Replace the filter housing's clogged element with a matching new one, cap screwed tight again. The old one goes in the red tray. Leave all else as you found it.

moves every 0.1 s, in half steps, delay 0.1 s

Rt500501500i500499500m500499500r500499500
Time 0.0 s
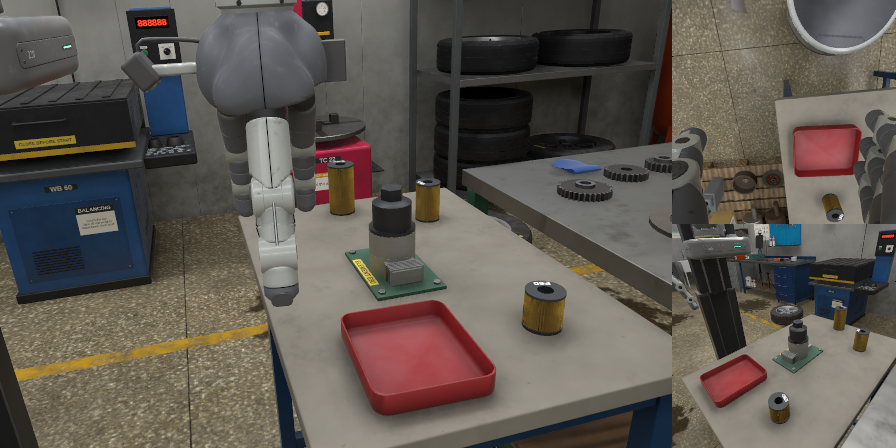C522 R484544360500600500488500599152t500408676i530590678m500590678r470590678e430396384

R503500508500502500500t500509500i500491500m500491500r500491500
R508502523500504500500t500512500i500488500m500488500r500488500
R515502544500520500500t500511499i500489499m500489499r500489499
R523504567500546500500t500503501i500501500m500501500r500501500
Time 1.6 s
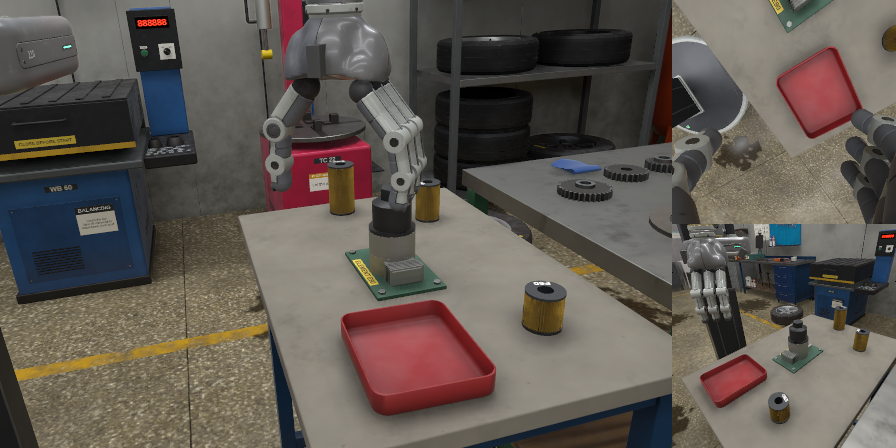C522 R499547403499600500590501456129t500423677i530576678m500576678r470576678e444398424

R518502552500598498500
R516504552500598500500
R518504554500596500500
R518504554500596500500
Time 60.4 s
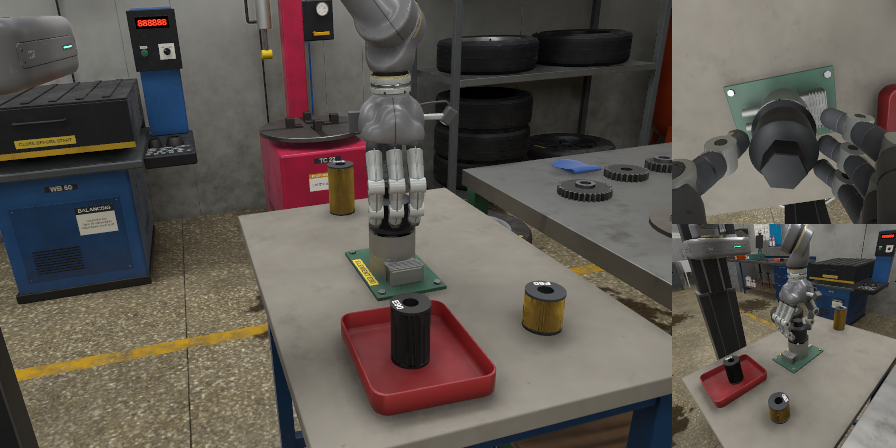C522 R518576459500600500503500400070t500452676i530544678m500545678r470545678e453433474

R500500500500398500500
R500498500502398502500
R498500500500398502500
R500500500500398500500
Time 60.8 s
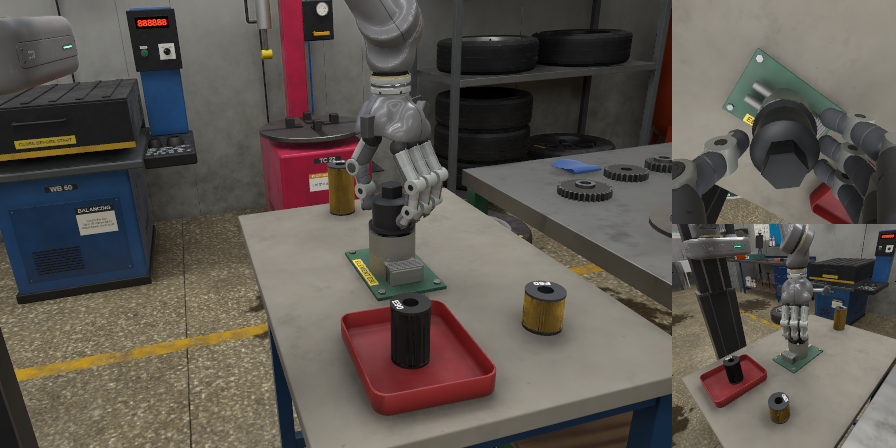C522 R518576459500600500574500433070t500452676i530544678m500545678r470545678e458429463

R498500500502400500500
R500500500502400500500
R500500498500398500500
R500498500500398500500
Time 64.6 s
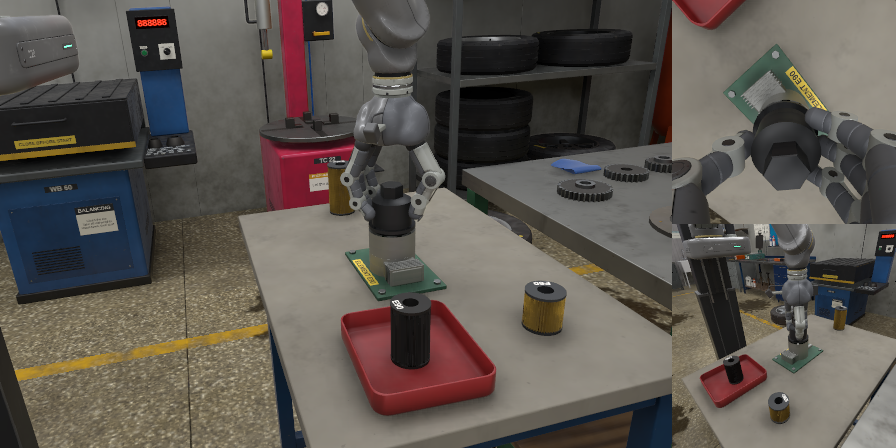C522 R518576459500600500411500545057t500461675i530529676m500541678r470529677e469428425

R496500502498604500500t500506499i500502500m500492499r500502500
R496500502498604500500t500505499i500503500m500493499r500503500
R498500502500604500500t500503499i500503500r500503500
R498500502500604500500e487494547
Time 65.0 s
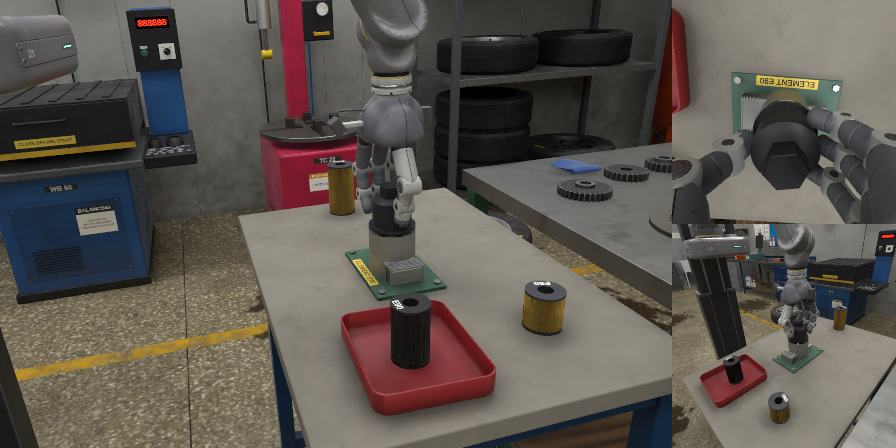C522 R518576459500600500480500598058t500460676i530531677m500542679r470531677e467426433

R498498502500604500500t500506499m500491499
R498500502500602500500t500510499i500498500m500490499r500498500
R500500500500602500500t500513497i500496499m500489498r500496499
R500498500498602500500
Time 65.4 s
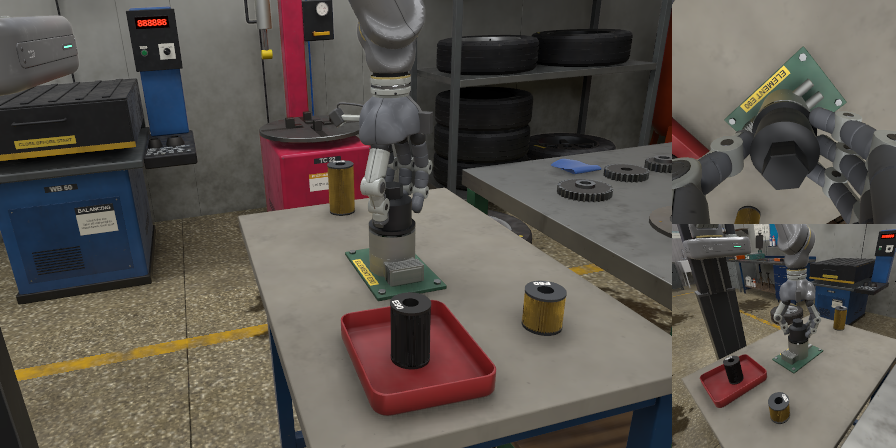C522 R518576459500600500557500582058t500459676i530533677m500541679r470533677e464426443

R500500502498602500500t500511498i500498500m500490498r500498500
R500500500500602500500t500508499i500501501m500490499r500501501
R502498500500602500500t500507499m500491499
R502498500500602500500t500505499i500502500m500492499r500502500
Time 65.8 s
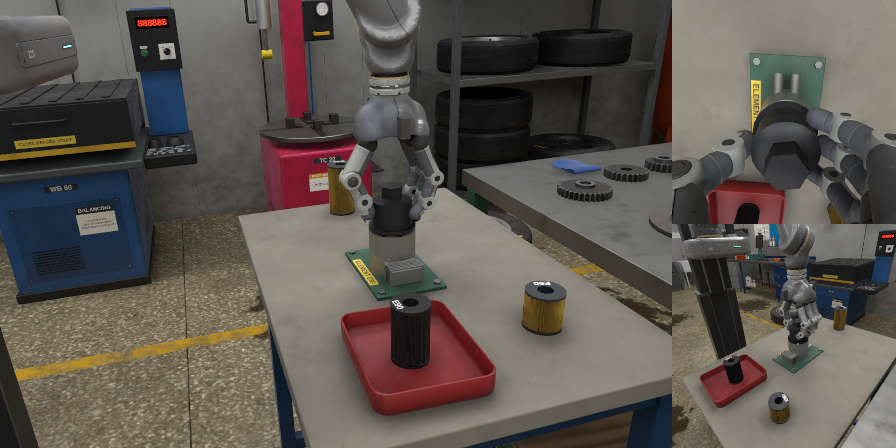C522 R518576459500600500599500517058t500460676i530531677m500542679r470531677e462426452

R500500498500602500500t500505499i500502500r500502500
R500500498500602500500t500504499m500493499
R500500498500604500500t500505499m500492498
R500500498500604500500t500508499i500499500m500490499r500499500
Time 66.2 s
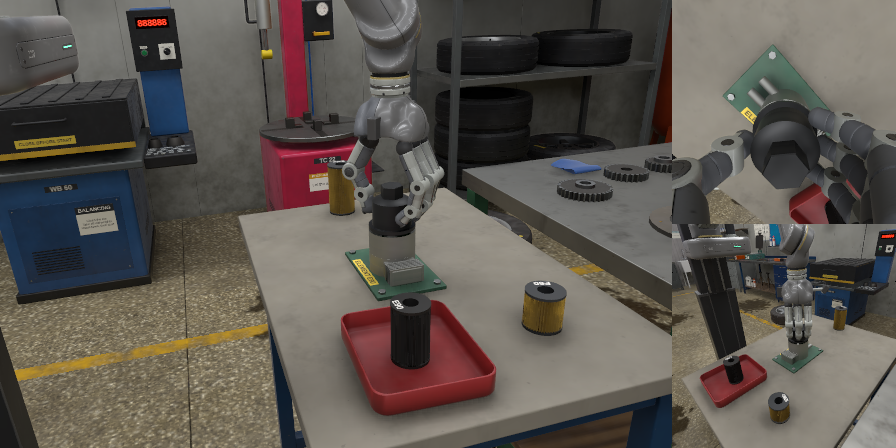C522 R518576459500600500581500442059t500459676i530533677m500541679r470533677e458428461

R500498498500602502500t500511498i500498500r500498500e480522550
R498498498500602502500t500512498i500497500m500489499r500497500
R498500500498602500500
R498500498498602500500t500510498i500499500m500491498r500499500
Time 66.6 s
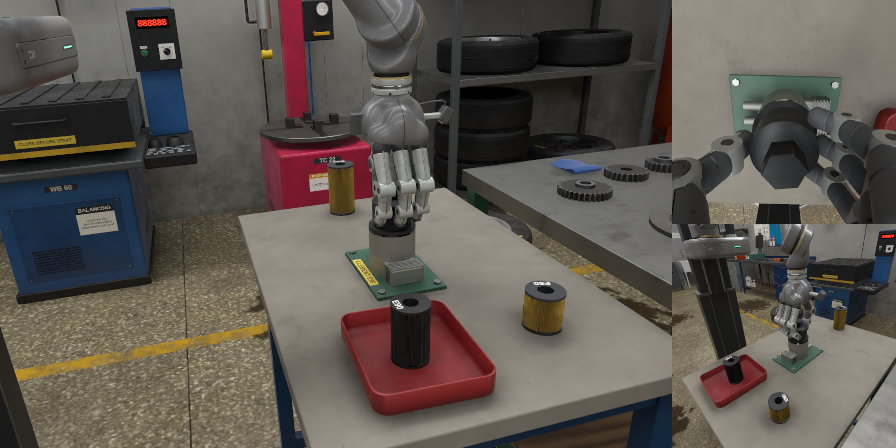C522 R518576459499600500514500401058t500459676i530531677m500541679r470531677e454433472

R498498498500602500500t500507499i500502500m500492499r500502500
R498500498500602500500t500506499i500503500m500493498r500503500
R498500498500602500500t500504499
R496500498500602500500t500504499i500502500m500494499r500502500
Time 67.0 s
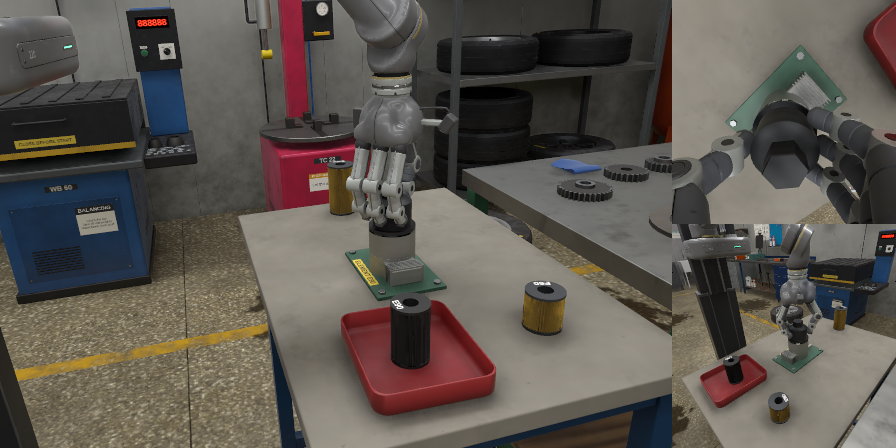C522 R518576459500600500447500415058t500459676i530531677m500541679r470531677e450439481

R496500498500602500500t500506499m500492499
R498500498500604500500t500510498i500498500m500491499r500499500
R498500500500600500500t500514497i500496499m500489498r500496499
R498498500500582500500t500515497
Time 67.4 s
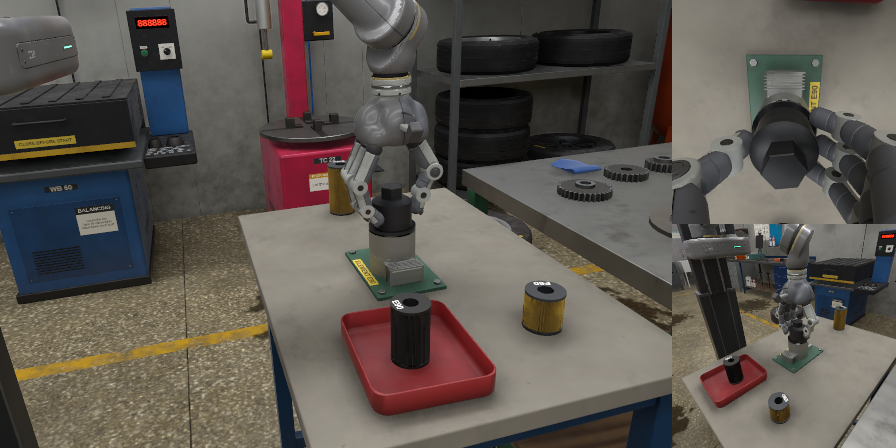C522 R518577459500600500401500488059t500458676i530533677m500540679r470533678e446446489

R498498500500560502500t500513498
R496498500500532502500t500511498m500490498r500499500
R496498500500510500500t500509499i500501501m500491499r500501501
Rt500507499i500502501m500492499r500502501
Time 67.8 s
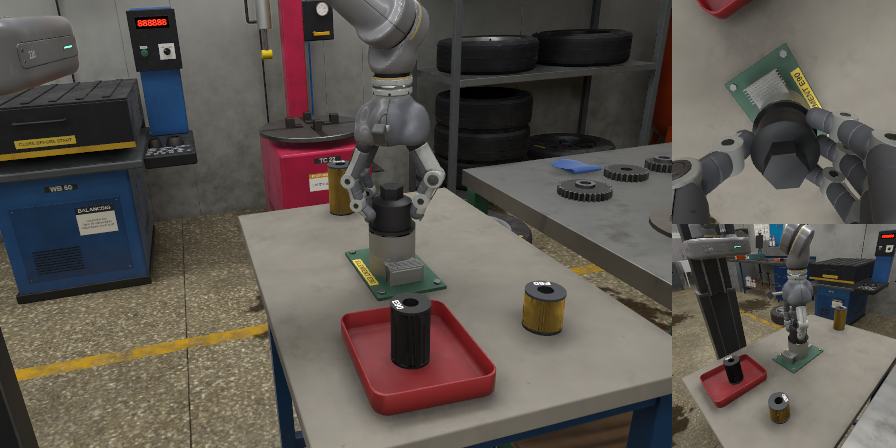C522 R518577459500600500406500533058t500460676i530530677m500541679r470530677e444451492

Rt500506499m500493499r500502501
Rt500505499m500495499
R498500500500496500500t500502500i500500499m500498500r500500499
R498500500500494500500t500499500m500501500
Rt500498500i500502500m500502500r500501500
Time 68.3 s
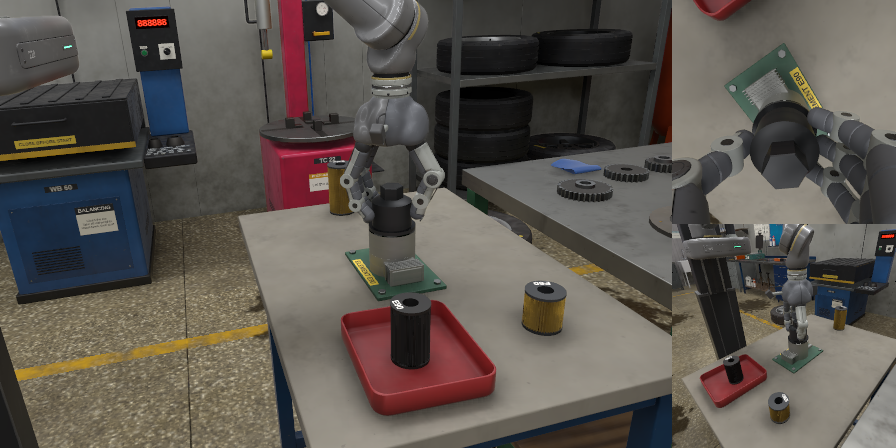C522 R518577459500600500406500535059t500458676i530531677m500541679r470532678e444451492

R498500500500496500500t500497500i500504501m500504500r500504501
R498500500500486500500t500496500i500505501m500505500r500505501
R498500500500472500500t500493500i500511501m500505500r500512501
R500500500500450500500i500510500m500501499r500511500
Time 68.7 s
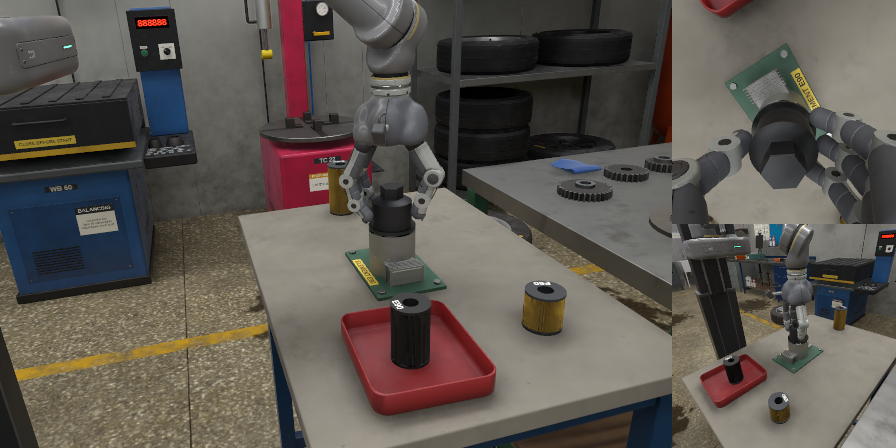C522 R518577459500600500404500529066t500455676i530534678m500545679r470534678e444450492

R500500500500432500500t500498499i500508500
R500498500500416500500i500504500e512476479
R500498498500402500500t500502500
R500500500500396500500t500501500
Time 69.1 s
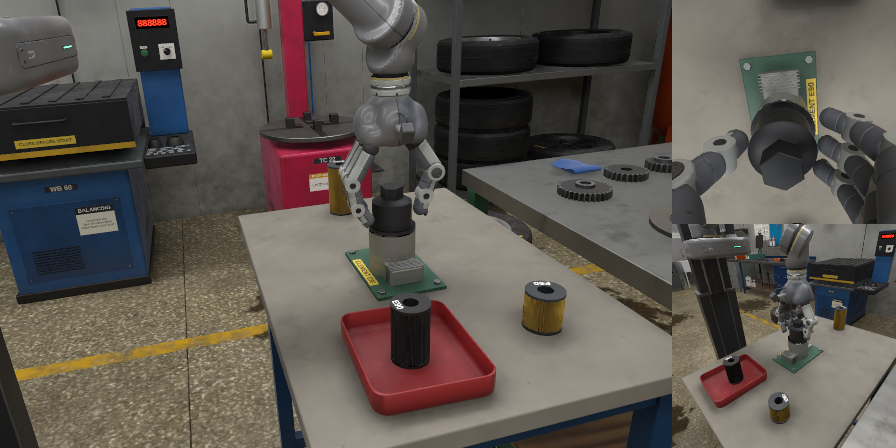C522 R518577459500600500402500480071t500451676i530544678m500545678r470545678e446446488

R500500500500398500500i500501500
R500498500500398500500
R500498500500398500500
R500500500500398500500
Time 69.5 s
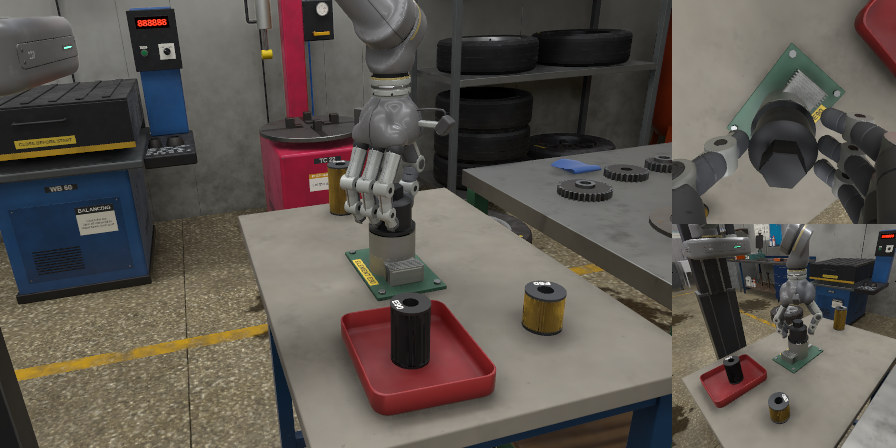C522 R518577459500600500447500415070t500452676i530545678m500545678r470545678e451438480

R500500500500396500500
R500498500500396500500
R500498500500398500500
R500500500500398502500
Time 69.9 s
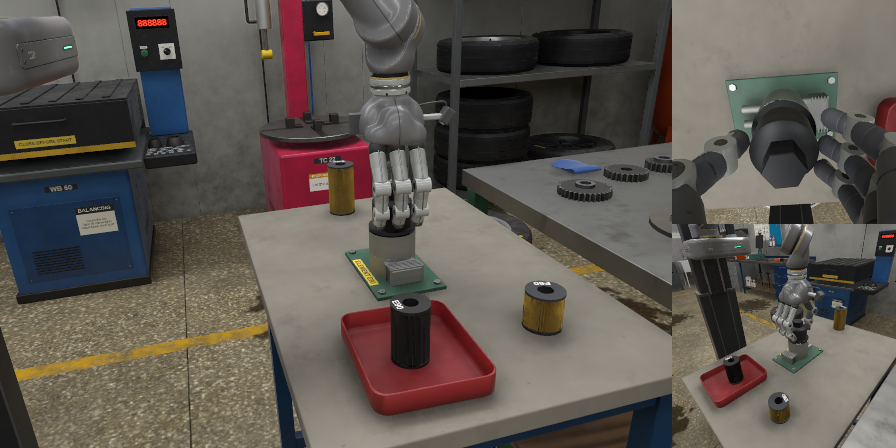C522 R518577459500600500524500403070t500452676i530545678m500545678r470545678e455432471

R500500500500398502500
R498500498502398500500
R498500498502398500500
R500500500500398500500
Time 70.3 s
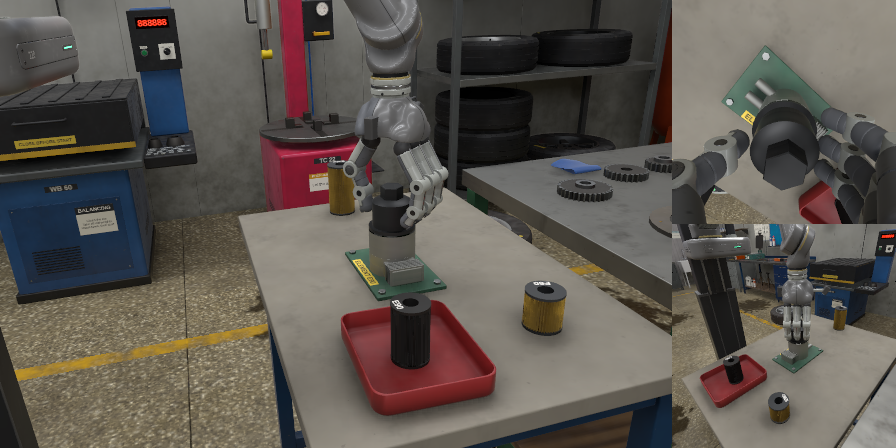C522 R518577459500600500587500450070t500452676i530545678m500545678r470545678e459428461

R500500500500398500500
R500498500500398500500
R500498498500398502500
R500500500500398502500
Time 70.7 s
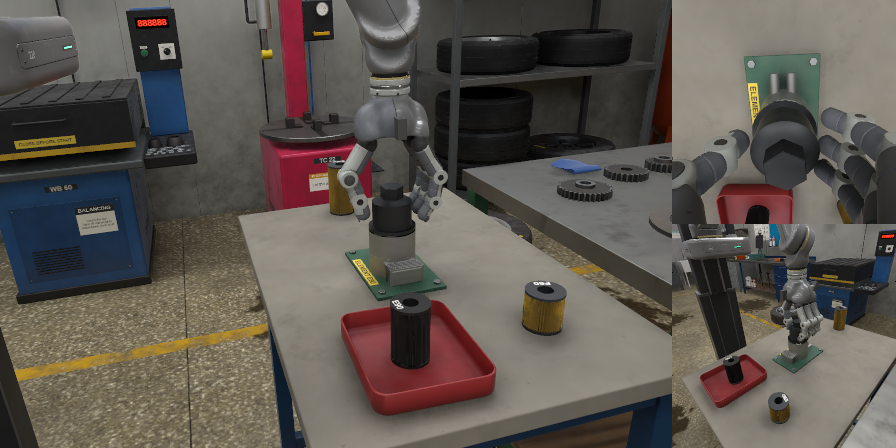C522 R518576459500600500596500528070t500452676i530545678m500545678r470545678e462426451

R500502500500398500500e512500465
R500500500500398500500
R498500500500398500500
R500500500502398500500
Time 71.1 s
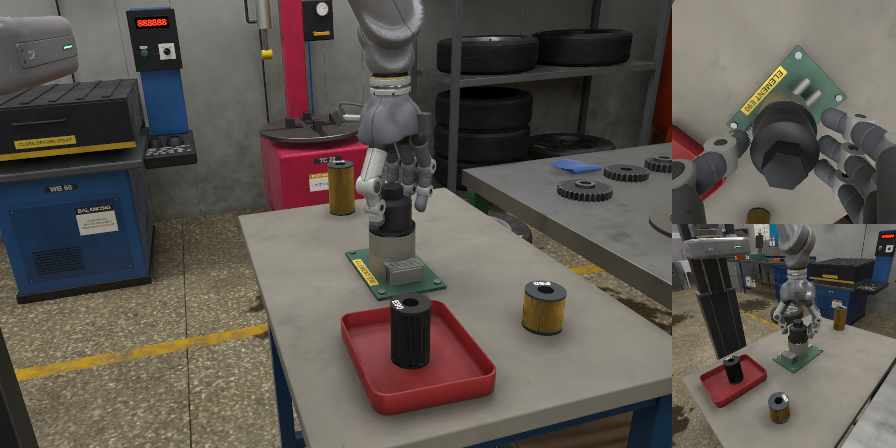C522 R518576459500600500547500588070t500452676i530545678m500545678r470545678e465426442

R500500500502398500500
R500500500500398500500
R500500500500398500500
R500500500500398500500
